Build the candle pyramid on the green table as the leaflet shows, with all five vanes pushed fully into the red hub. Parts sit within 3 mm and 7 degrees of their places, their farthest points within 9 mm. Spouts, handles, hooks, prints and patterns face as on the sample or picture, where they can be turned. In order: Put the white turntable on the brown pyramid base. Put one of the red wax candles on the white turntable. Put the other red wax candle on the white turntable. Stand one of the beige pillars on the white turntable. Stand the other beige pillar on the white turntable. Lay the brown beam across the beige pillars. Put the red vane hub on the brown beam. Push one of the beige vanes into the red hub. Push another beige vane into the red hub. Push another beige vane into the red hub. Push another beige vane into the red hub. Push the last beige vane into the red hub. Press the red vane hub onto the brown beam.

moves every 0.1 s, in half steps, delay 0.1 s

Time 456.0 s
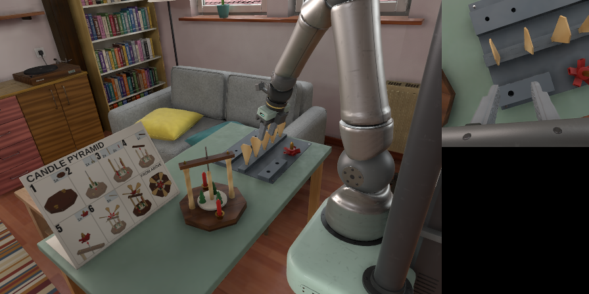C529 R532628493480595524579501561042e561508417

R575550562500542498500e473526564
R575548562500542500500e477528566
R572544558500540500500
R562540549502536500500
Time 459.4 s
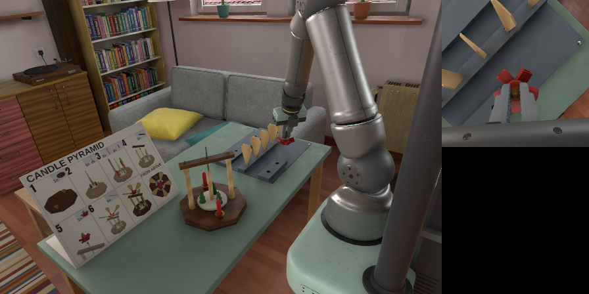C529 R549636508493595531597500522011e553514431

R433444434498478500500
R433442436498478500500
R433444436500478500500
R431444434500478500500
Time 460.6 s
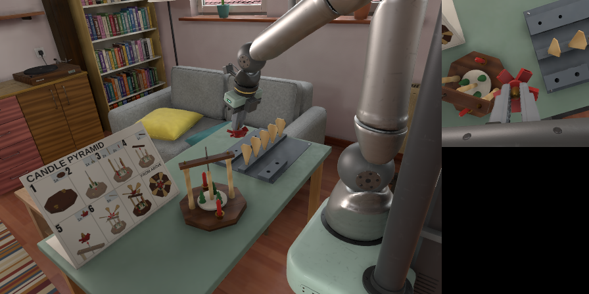C529 R503602463480595524575500566011e577505399

R426462428500478502500
R427464430500478500500
R435470437500480500500
R454492454500486502500
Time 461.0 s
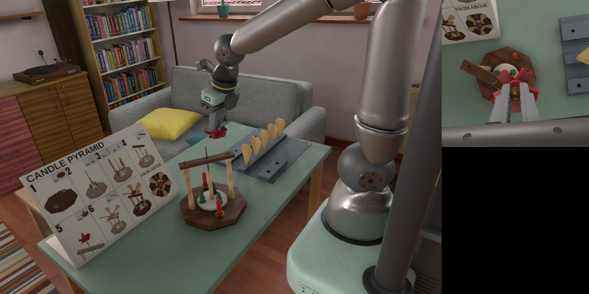C529 R487594448476595520563500578011e577505398

R474510474
R489518489498498500500
R496516498
R500510500
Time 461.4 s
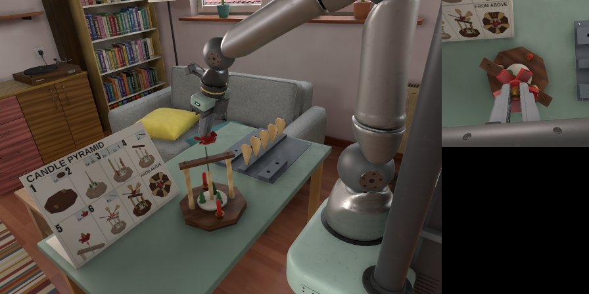C529 R481596442475595518559500581011e573505398

hold
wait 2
R500502502
R498504502
R496506500502500500500
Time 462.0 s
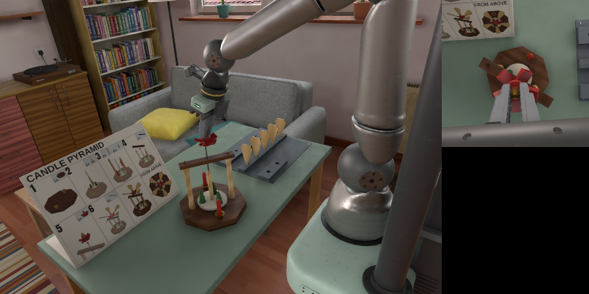C529 R482597442475595518559500581011e572505398

R496510500
R498514500
R498516502
R500516500
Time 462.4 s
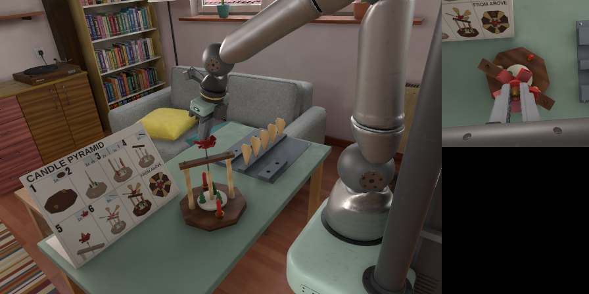C529 R481599443475595519559500581011e571505398

R502520500
R500524500
R500524500
R500518500
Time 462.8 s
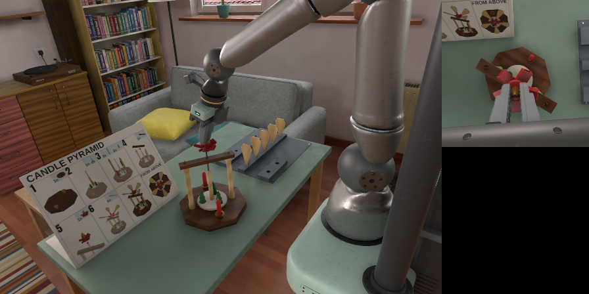C529 R481602443474595519559500581011e569505399

R500514500
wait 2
R500506500
R502504498
R502502498
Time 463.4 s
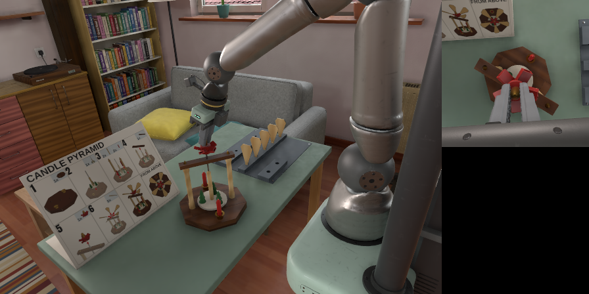C529 R481603443474595519559500581011e569505399

R500502500498498500520
hold
R500500500500500500500
hold
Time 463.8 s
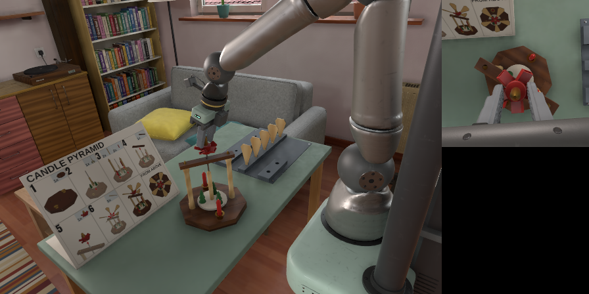C529 R481604443474595518558500581031e568505399

R500500500
hold
hold
R504486498
R508472495
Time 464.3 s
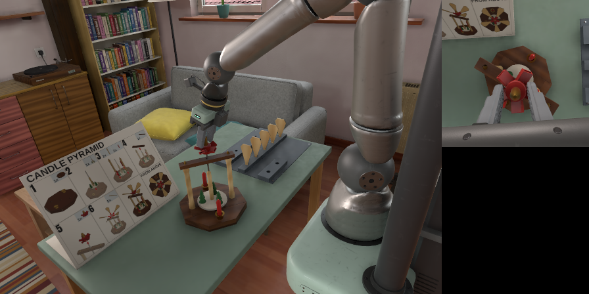C529 R481603443474595519559500581031e569505399

R516454497
R525444508
R537454535500502502500
R543478562
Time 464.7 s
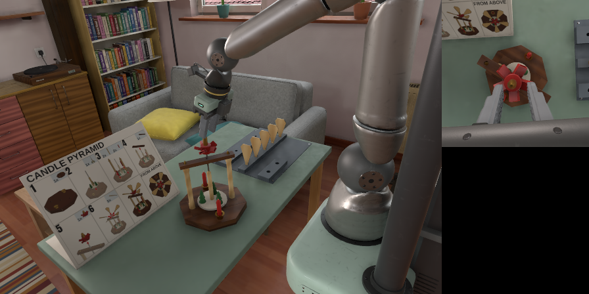C529 R484594443474595519559500581031e576505398

R544506574502500502500
R542530574502500502497
R541550569502502502500
R539564569502502504500
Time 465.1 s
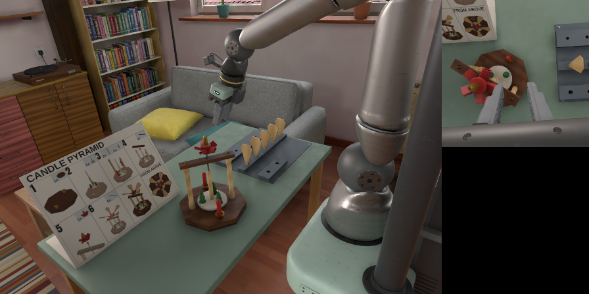C529 R494594457472594519559501581028e579505398

R539568565
R537568565502502502500
R537568565502502504500
R537570567
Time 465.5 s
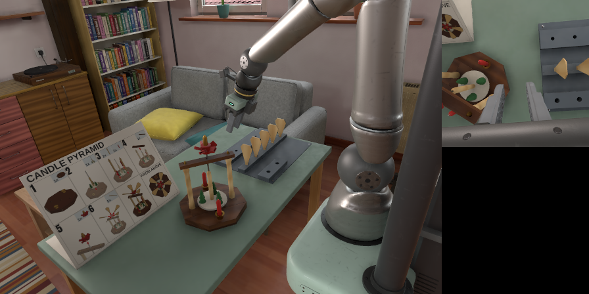C529 R502609472470593520560502580028e569505402

R539570565502500502500e424516542
R537568565502500502500
R533562559502500504500
R530554553
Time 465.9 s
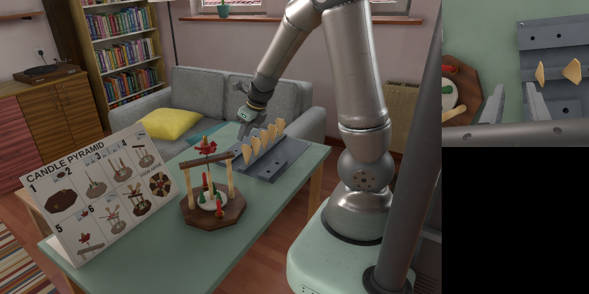C529 R511624487468593521561503580028e553509412

R521538538502500502500
R512522523
R505510508
hold
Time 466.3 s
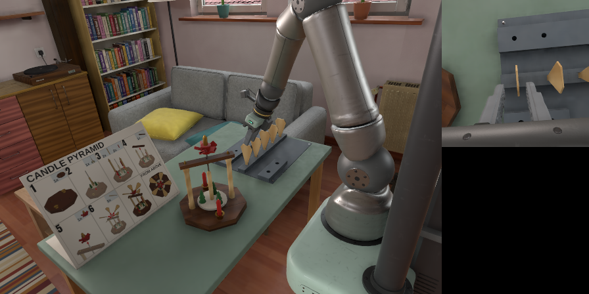C529 R516633495467592522561503579028e548513423

R500500500
hold
R500502500
R494516502
R490530505
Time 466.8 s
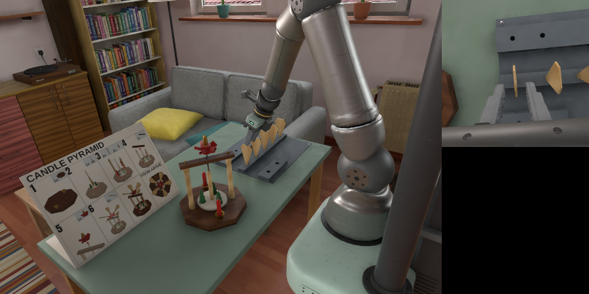C529 R516634496467592522561503579028e548513423

R487542511
R485546511
R487536507500500502500
R492520505
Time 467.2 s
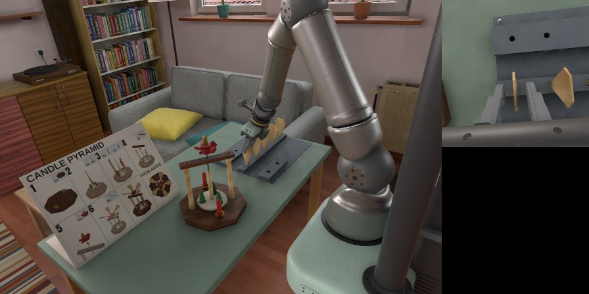C529 R513643498467592522561503579028e543517430

hold
hold
hold
R500500500500500500472
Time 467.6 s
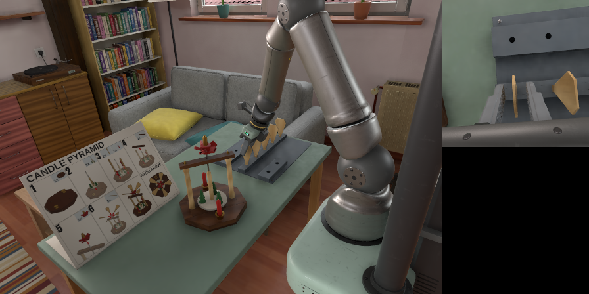C529 R512645498466592522561504579028e543518433

hold
hold
hold
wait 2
R502492500
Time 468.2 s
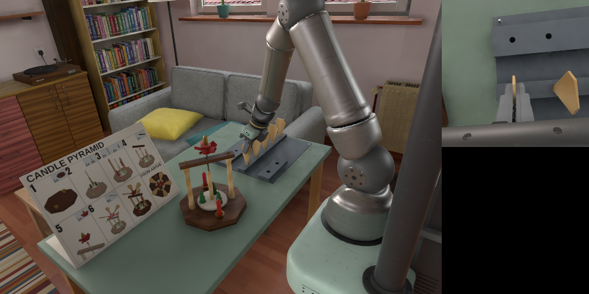C529 R512645498466592521561504579002e543518433

R502482500
R500464498500500500500
R500452496498500504500
R495446482491498515500
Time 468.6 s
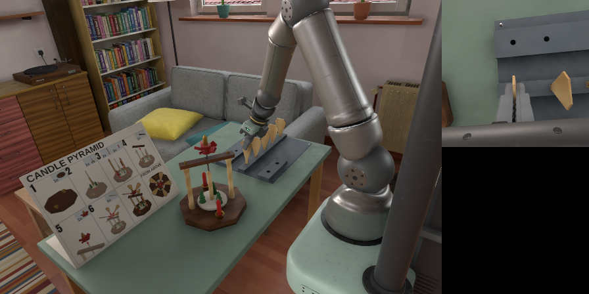C529 R512639498465591521561504579002e544516429

R493446467484496527500
R490444453479492536500e539482483
R486442445474492544500
R485442441472492548500
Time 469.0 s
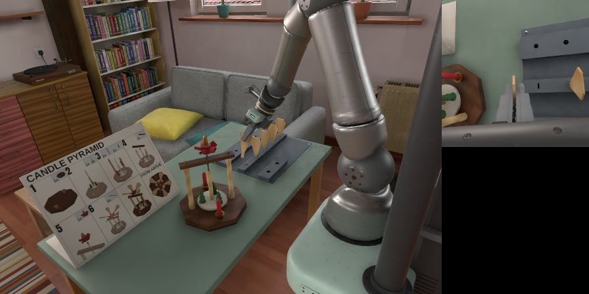C529 R510627490446583509554527580002e552512424

R487440439472490550500
R487438439472490550500
R489438441472492550500
R491438441472492550500
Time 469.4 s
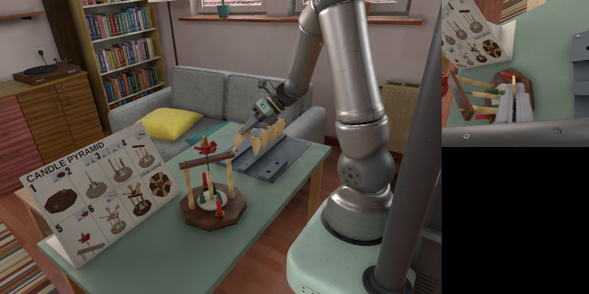C529 R508613476419558489533560573002e558510424

R491438441472490548500
R488444445474490544500
R488454451477492538500
R483474461486496525500
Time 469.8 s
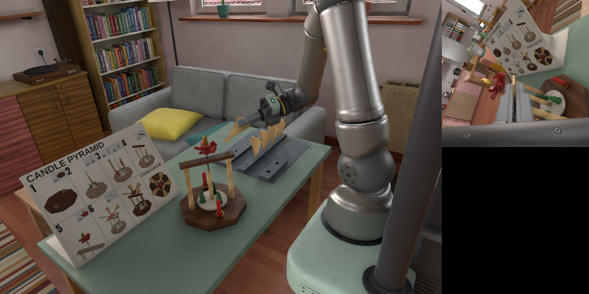C529 R505600464406524476505579561002e560511427

R478494470493498513500
R480504480
R487506491
R494504496
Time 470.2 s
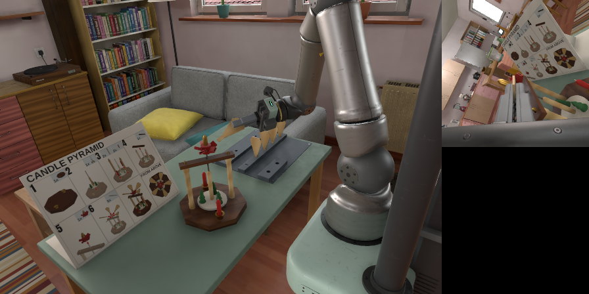C529 R501599458405514473496583556002e558512429

hold
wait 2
R498500498
R494500498
R494500496
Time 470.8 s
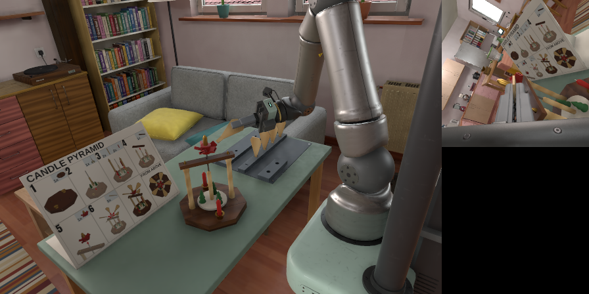C529 R501599458405514473496582556002e558512429

R494502496
R492502495
R492502495502502500500
R494502496
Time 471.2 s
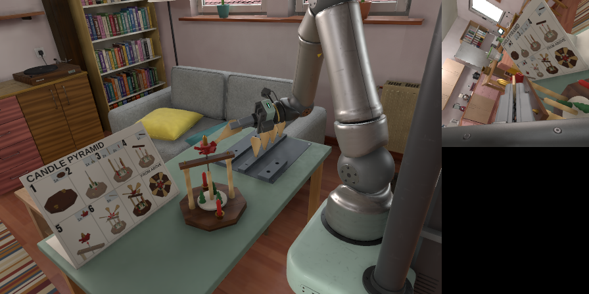C529 R499599457405514473496582556002e558512429

R496500496
R496500498
hold
hold
